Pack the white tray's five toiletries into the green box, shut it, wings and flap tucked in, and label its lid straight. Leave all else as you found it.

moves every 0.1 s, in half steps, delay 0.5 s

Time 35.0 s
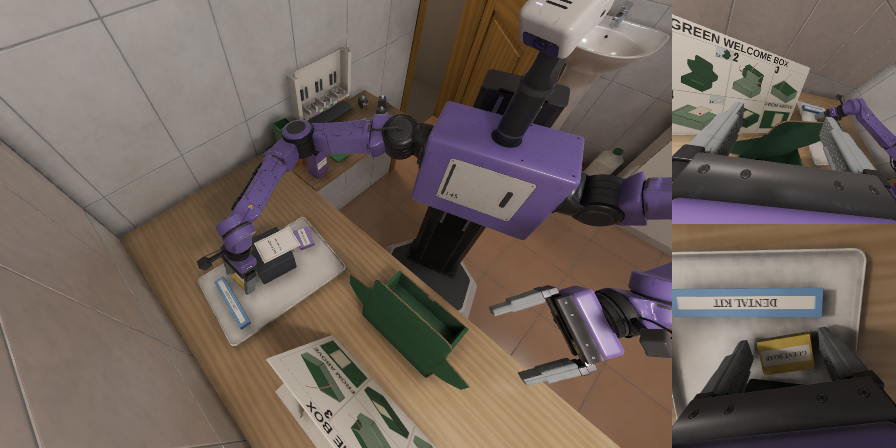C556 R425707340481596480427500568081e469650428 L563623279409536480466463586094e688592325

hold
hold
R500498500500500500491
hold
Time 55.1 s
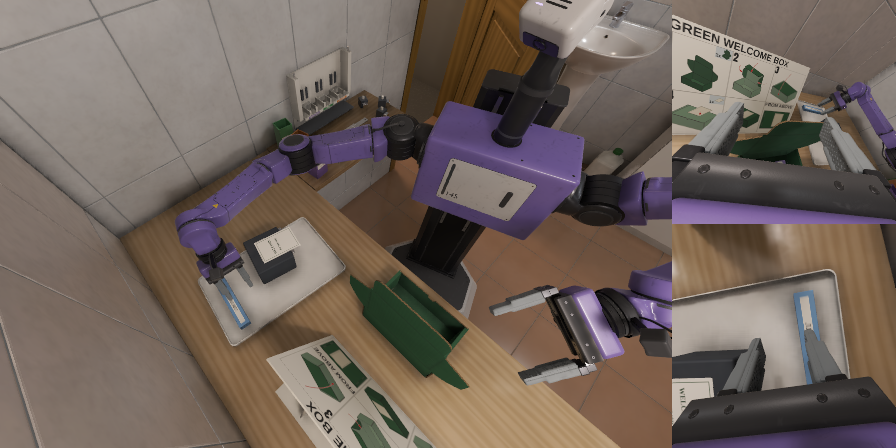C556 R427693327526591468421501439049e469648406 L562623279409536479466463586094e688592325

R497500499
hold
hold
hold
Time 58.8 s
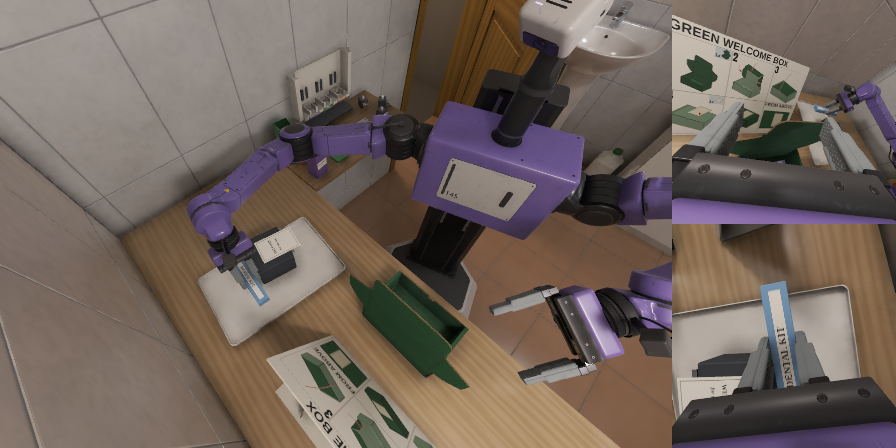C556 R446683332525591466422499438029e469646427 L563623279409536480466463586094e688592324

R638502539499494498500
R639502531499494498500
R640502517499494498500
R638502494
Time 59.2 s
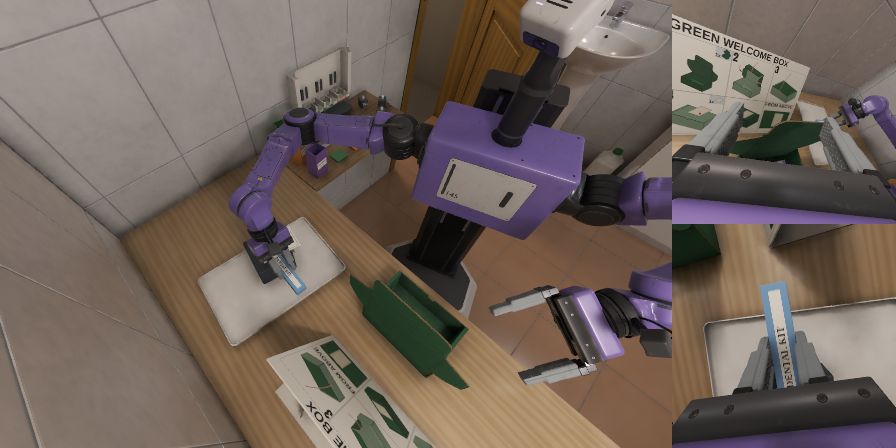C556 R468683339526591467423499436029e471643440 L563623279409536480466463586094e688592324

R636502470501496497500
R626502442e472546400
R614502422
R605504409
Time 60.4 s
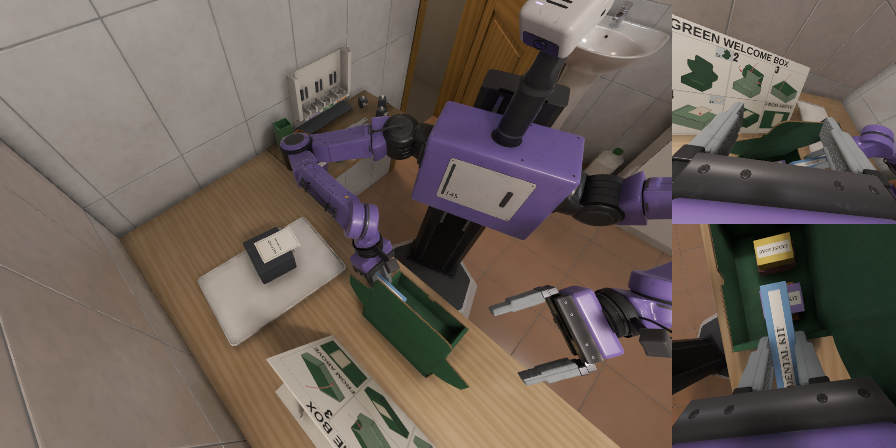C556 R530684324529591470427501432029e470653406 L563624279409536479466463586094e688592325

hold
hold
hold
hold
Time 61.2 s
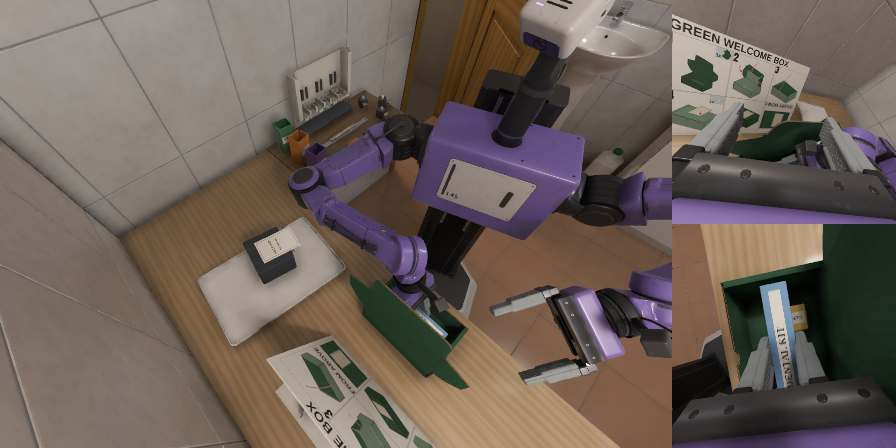C556 R547685307529591469427500432029e477655386 L563623279409536479466463586094e688592325

R495564491
R496550495
R499538498
R500522500
R500510500500498500510
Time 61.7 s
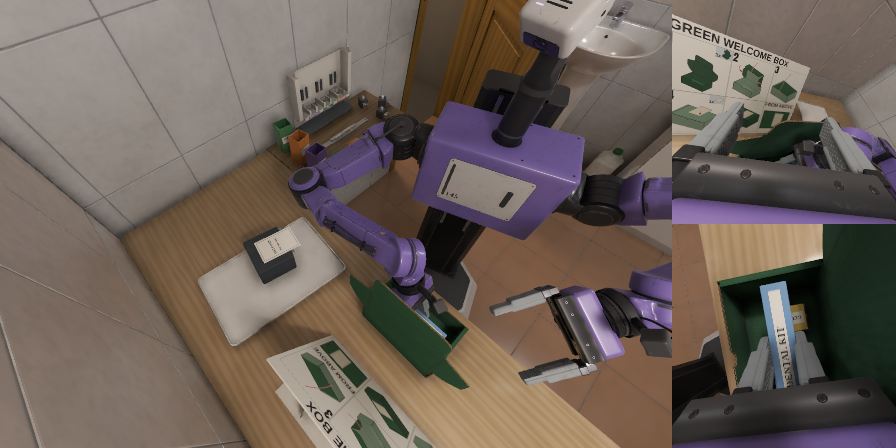C556 R546689306529591469427500431029e478657386 L563623279409536480466463586094e688592325

R500502500500498500509
hold
hold
hold
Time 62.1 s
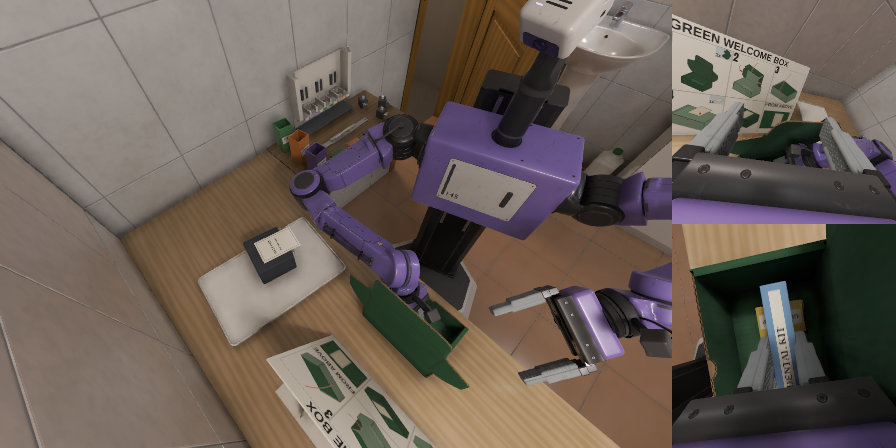C556 R545698305529591469427500431029e478660387 L563623278409536480466463586094e688592325

hold
R494474506
R489446517
R483420540e479472529
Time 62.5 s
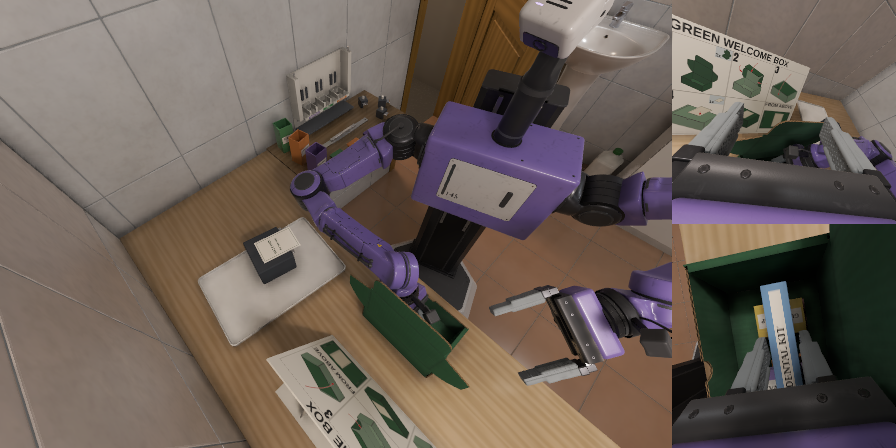C556 R545698305529591470428500431038e478660387 L563624279409536480466463586094e688592325

R482414568
R483424593
R487440605500500500500
R490458595
R494472577
R496484546
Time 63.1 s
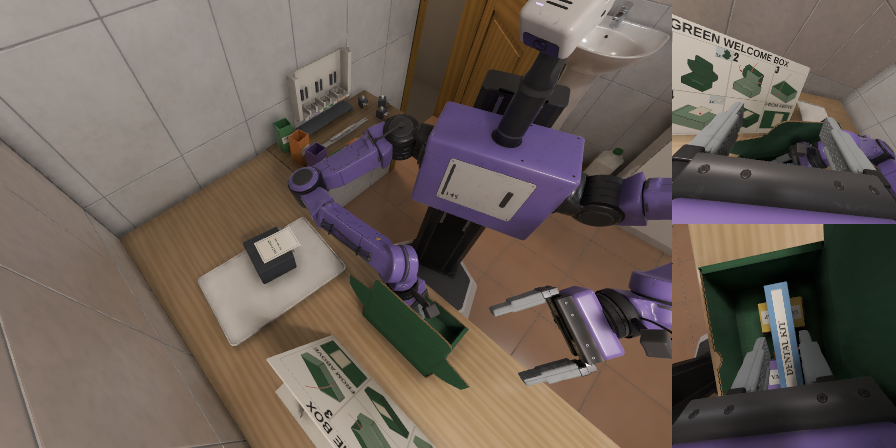C556 R544690309529591469428500431038e475656391 L563624278409536480466463586094e688592325

hold
R500498506
hold
hold
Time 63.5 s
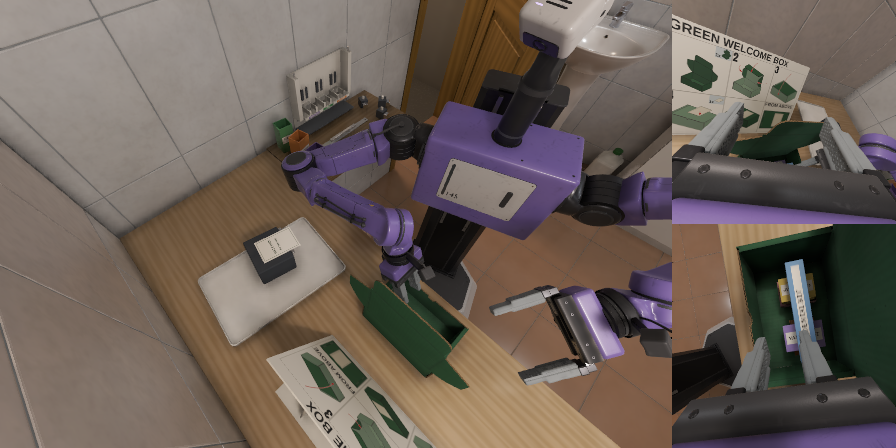C556 R541680325529590469428499431038e471652403 L563623279409536480466463586094e688592324

R501496502 L500494500
R501482502e500486500 L500482500e500484500
R500464500e502470499 L500464500e500466500
R500446500e501452497 L501448502e500450500
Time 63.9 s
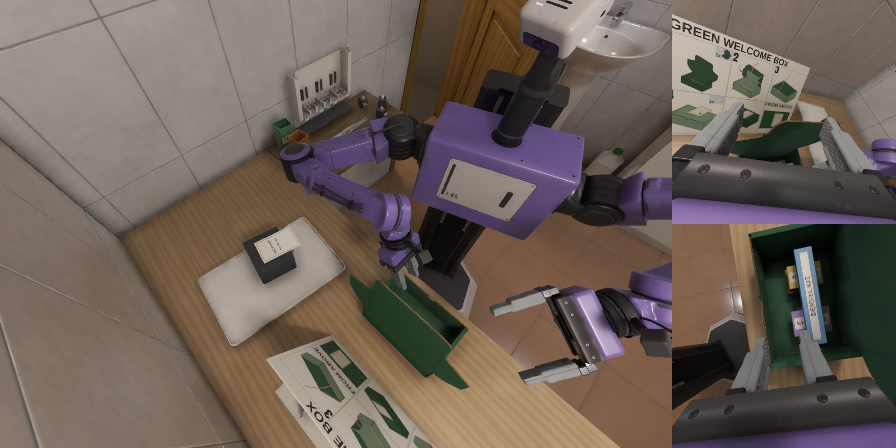C556 R541678329529591469428500431038e470651405 L563624278409536480466463586094e688592325

R500438500e499444498 L501440502e501444502
R500440500e499442498 L501440502e501444502
R500450500e501448502 L500450500e499448498
R500470500e501462502 L500468500e501462496
hold
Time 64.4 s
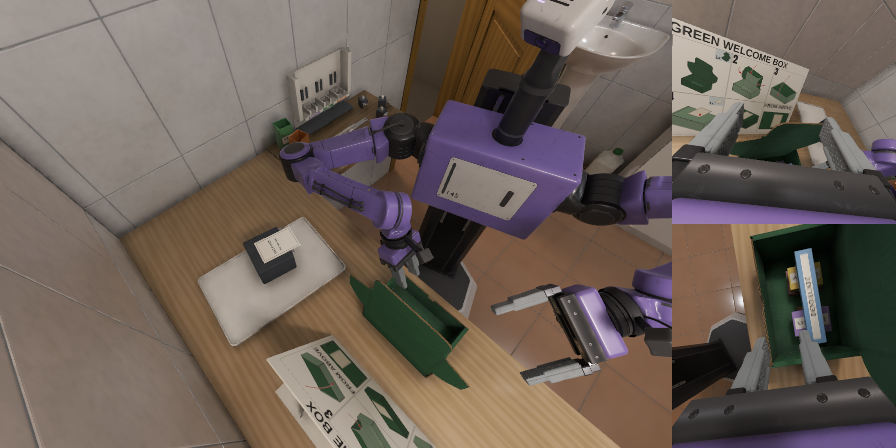C556 R541675329529591469428500431038e470647405 L563620278409536479466463586094e688588325

hold
hold
hold
B497500497
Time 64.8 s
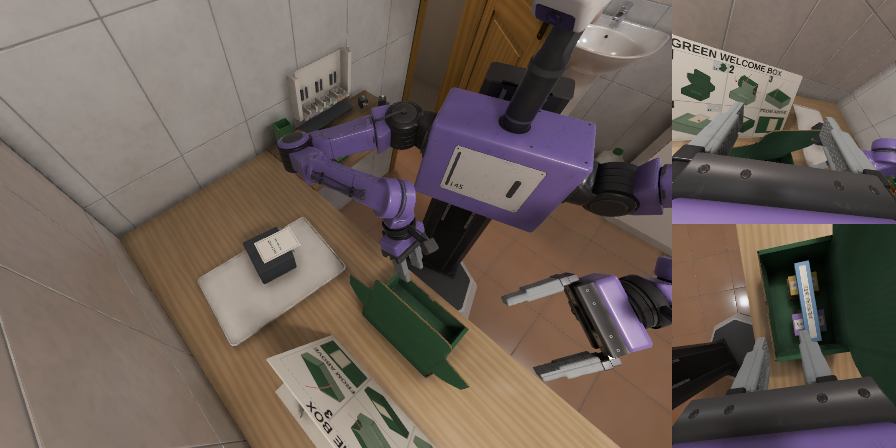C556 R541665329529591469428500431038e470638405 L563610279409536479466463586094e688579325

B486500486
L501498502 B471501469
L502494510 B459502456
R503494514 L502492516 B455502453
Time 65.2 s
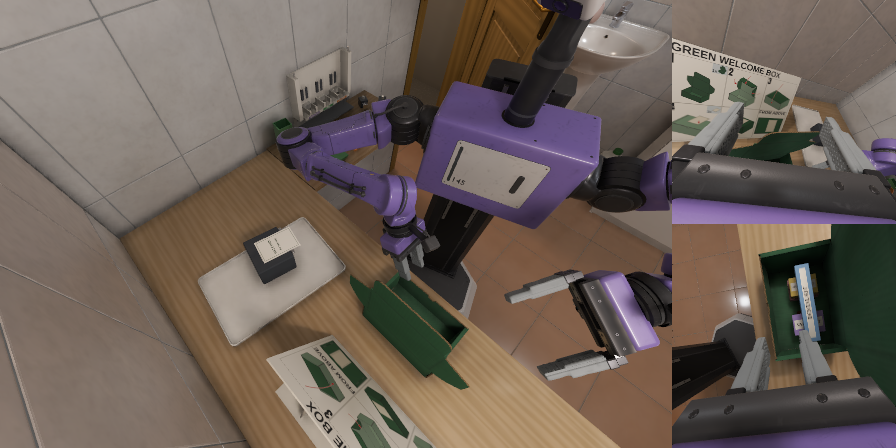C556 R541664329529591469428500431038e470638405 L563610279409536480466463586094e688578324

R501496508 B461501460
L501502496 B475501474
R498504488
L496508482
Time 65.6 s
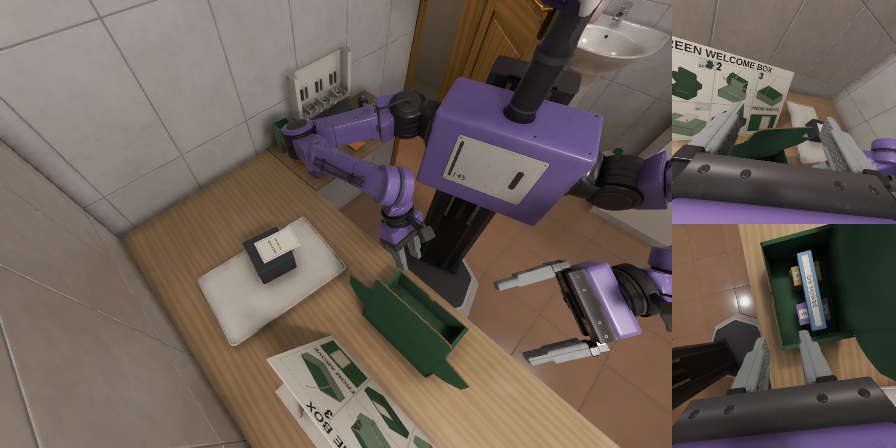C556 R540665342527591468423500436038e476638424 L558610290408536487473463589094e687579327

hold
hold
hold
hold
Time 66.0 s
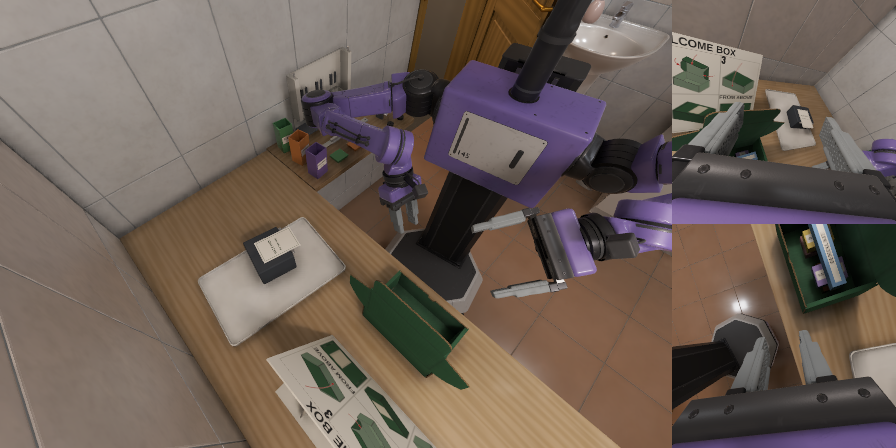C556 R541664359524590465418499443038e483637445 L555609306407536494480463591094e686578331

hold
hold
hold
hold
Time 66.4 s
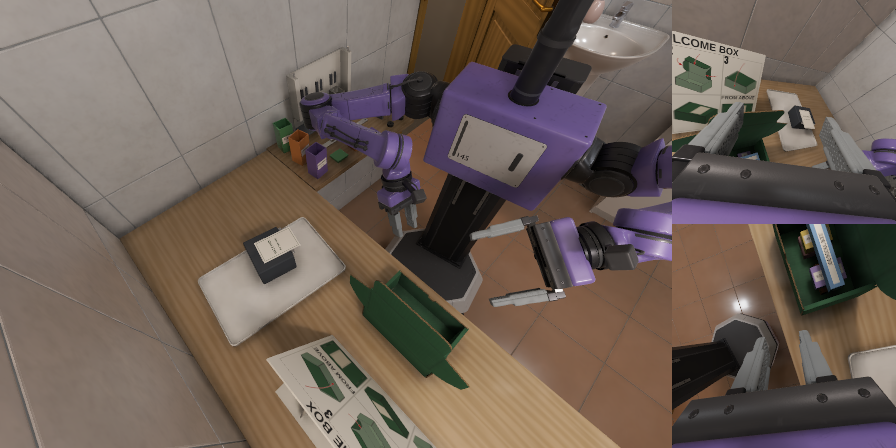C556 R541664358524591465418500443038e483638444 L555609305407536494480463591094e686578330

hold
hold
hold
L499502498
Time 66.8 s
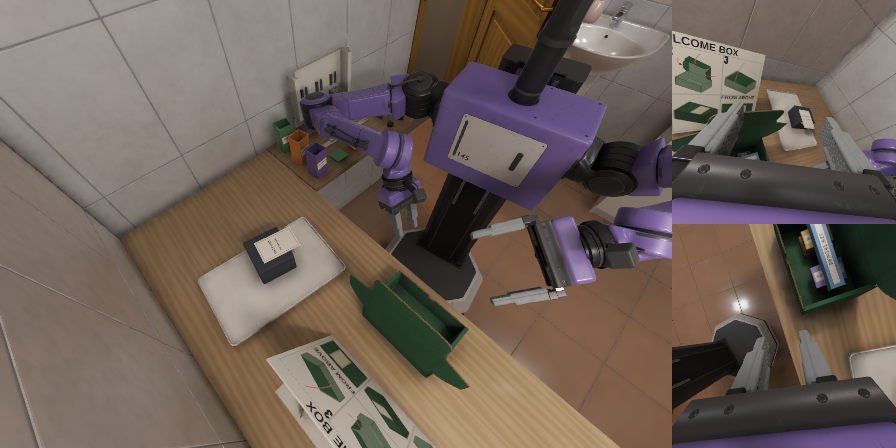C556 R541664358524591465418500443038e483638444 L554610304407536494480463591094e686578330

L501506491499500496500
L499518475499502492500
L499534451496504484500e474496486
L500552430496508476500e461496480
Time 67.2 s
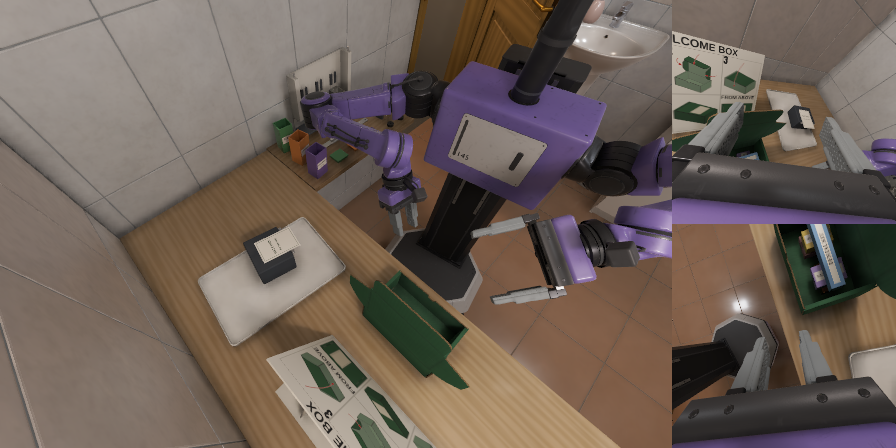C556 R541664358524591465418500443038e483638444 L555610305407536494480463591094e686578330

L504570411494512470500e448496474
L509584401492518467500e436502466
L515594395491524465500e424506461
L519600395490532465500e414514457
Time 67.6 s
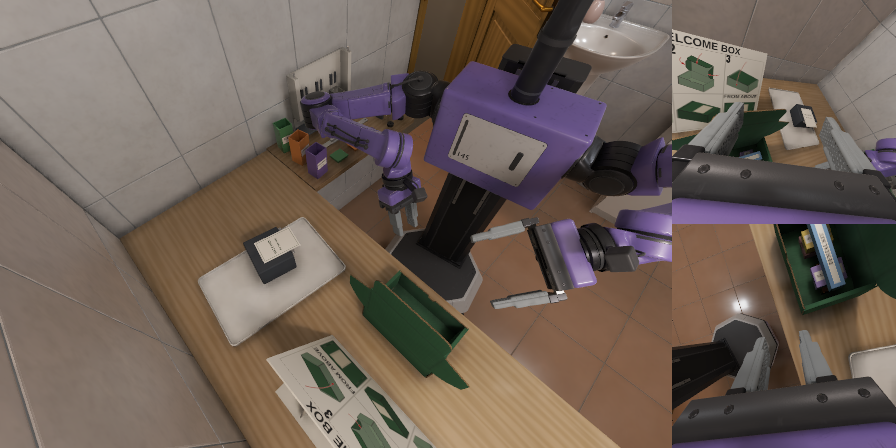C556 R541664358524591465418500443038e483637444 L555612301408540495479464591094e684579329

L523604400490540467500e406524453
L523602411488548472500e401534451
L523598423487556477500e398546452
L522592439484562486500e399556456
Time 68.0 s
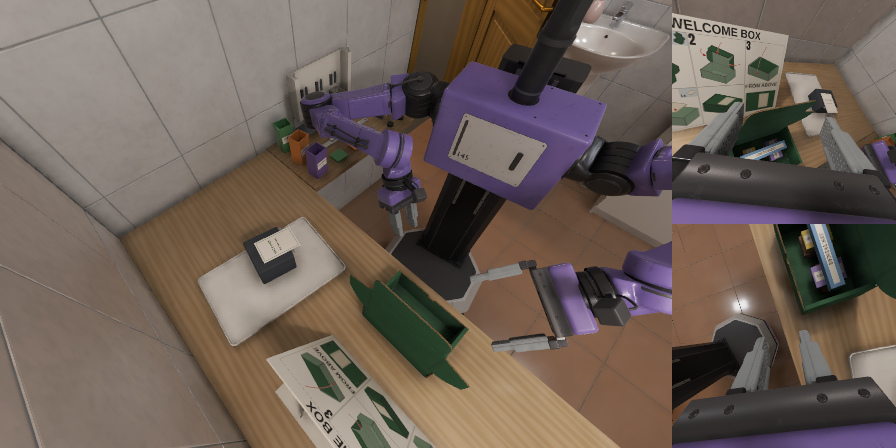C556 R541664358524591465418500443038e483637444 L556625286417556501482472594094e674579324

L519584453485568493500e403568461
L517576466483568500500e411570466
L511566479483568506500e416572473
L511558490484566508500e427572480
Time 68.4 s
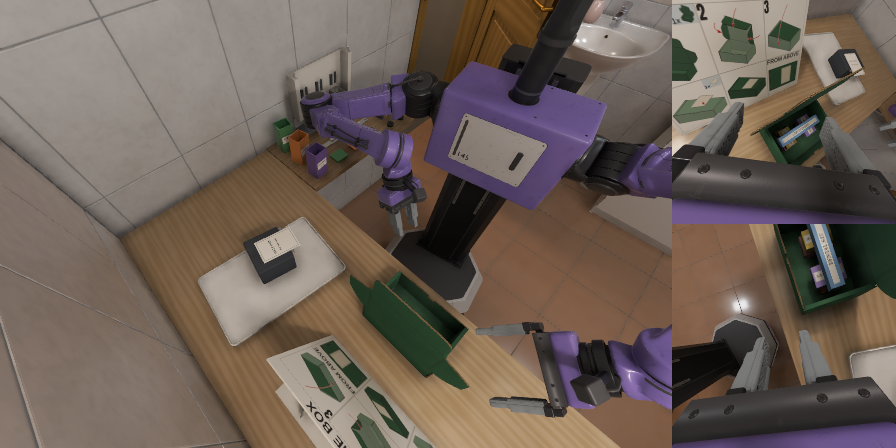C556 R541664358524591465418500443038e483637444 L559642270430569517503479598094e659584316

L508550497484560510500e439568484
L505542502487552511500e448562487
L504532505491542510500e459550493
L502524506494530506500e472536499
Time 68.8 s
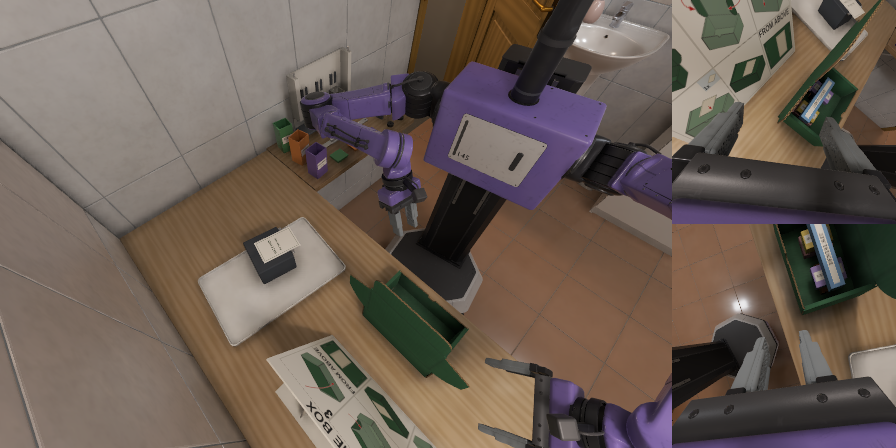C556 R541664358524591465418500443038e483637444 L562655263442573535540488591094e643595310

L501514504495518504500e485520499
Le493510498
hold
hold
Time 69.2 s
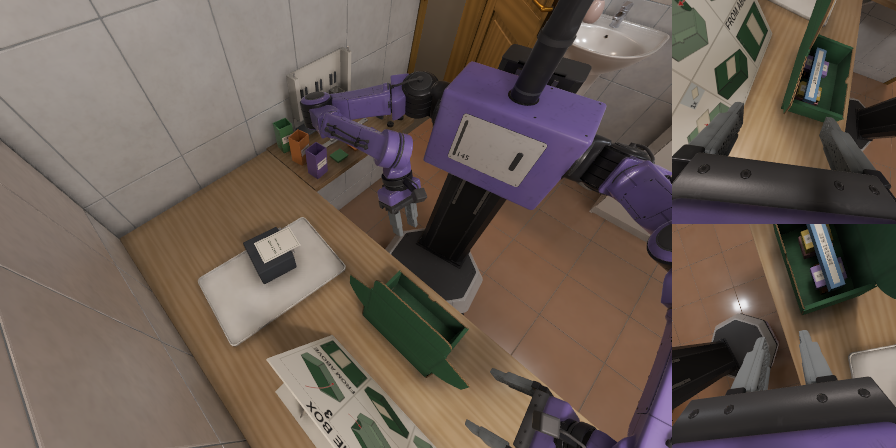C556 R541664358524591465418500443038e483637444 L563662263451573547567497574094e634605307

hold
R486478497497498497500
R469454490494496494500
R442436476488494491500
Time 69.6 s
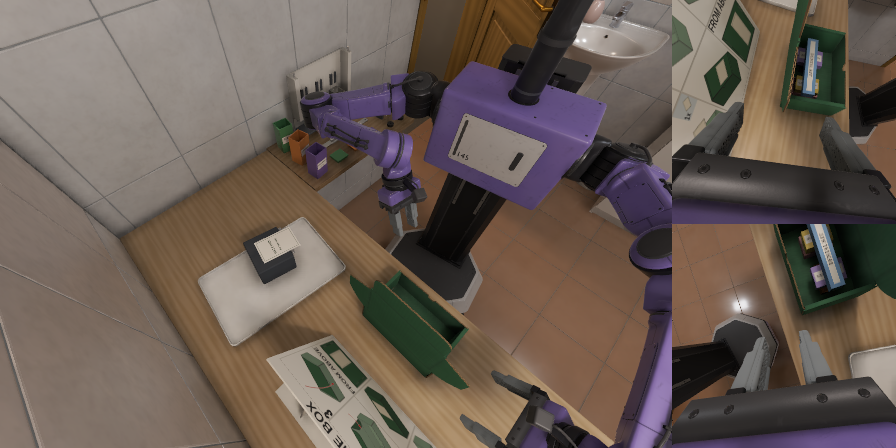C556 R541664358524591465418500443038e483637444 L564664264453573549573500569094e632608307

R421436463485490488497
R404462446482488485500
R393492433481488483500 L500500500
R390522425482490485500e504530492
R393538422483490487496
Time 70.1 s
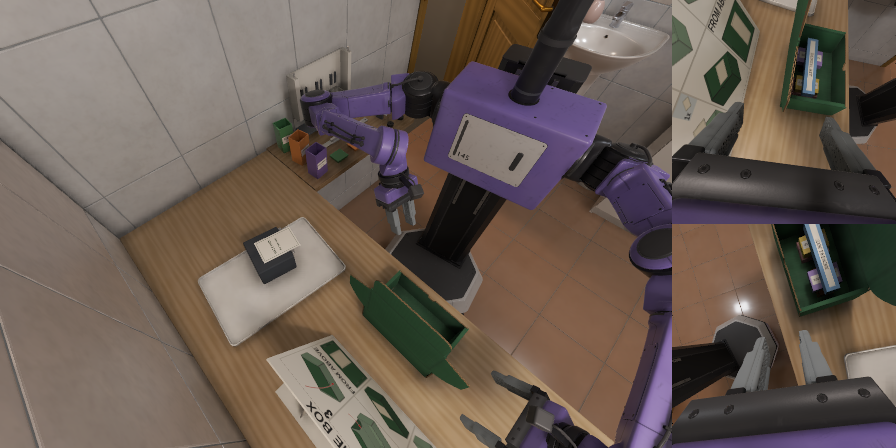C556 R537659356527589463419500441038e483636446 L564664264453573549573500569094e632608307

R400544424483492489500
R408544429483492489500
R424538443486494490500
R442532457489496493500
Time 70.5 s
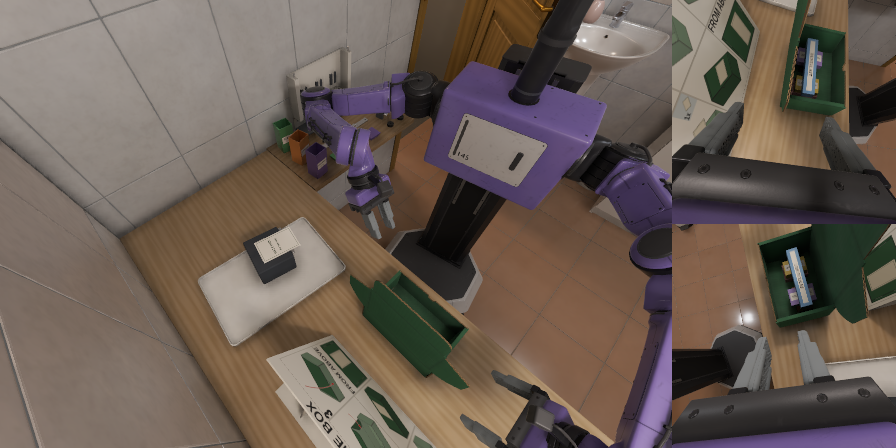C556 R520655346537582457423501436035e483637448 L564664264453573549573500569094e632608307

R467520474
R484510486
R496502495
hold
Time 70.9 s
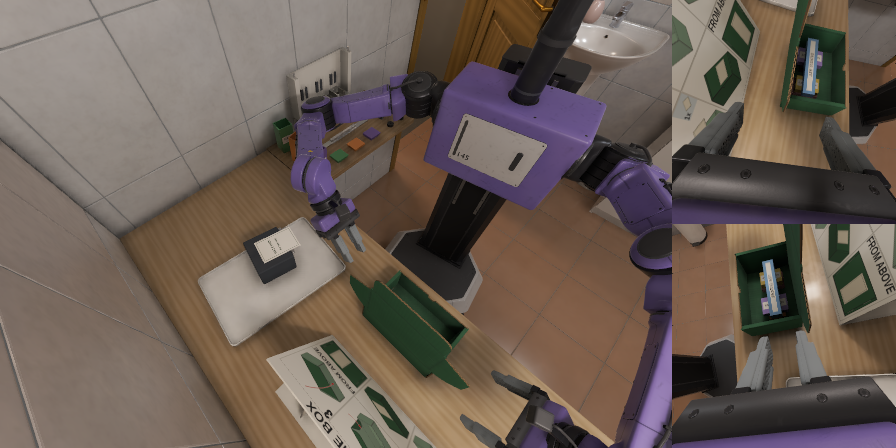C556 R504662334545575452427500432031e484641442 L564664264453573549573500569094e632608307

R500500500500500500500
hold
hold
R512516487 L490518512501500502460
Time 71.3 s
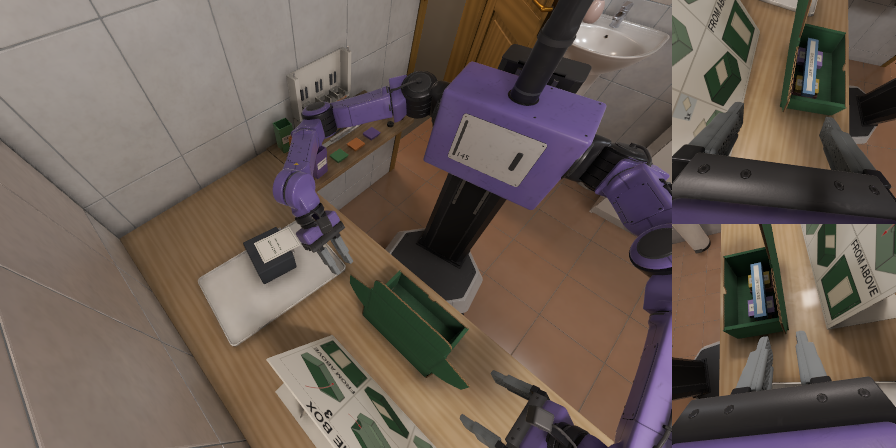C556 R500664331547573450428500431031e484643440 L564664264453573549573500569094e632608307

R525534474 L479536525501500502460
R533548467 L472548534501502502460
R532550465 L472548534500500500468
R528544471 L474542529500500500500
R524534478 L479532525
R515518488 L488520515
R508508493
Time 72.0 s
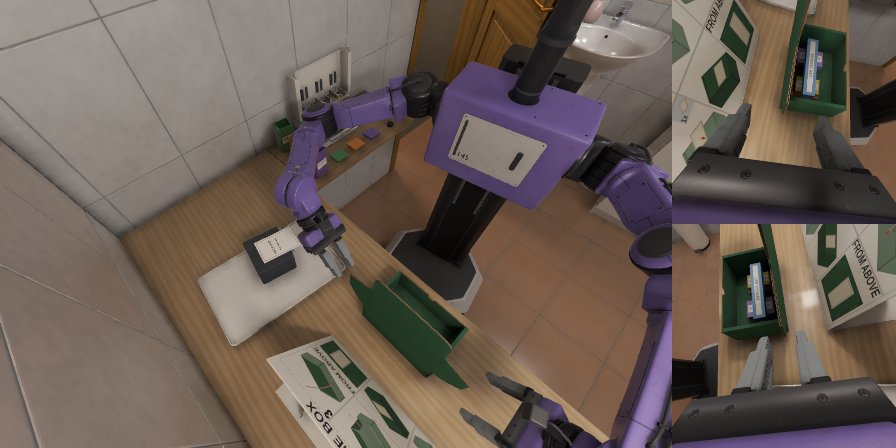C556 R502667329547573451428500431031e485644437 L562668266453573550573500569053e631608307

hold
L500500500
hold
R501500502500500500469 L500500500500500500470
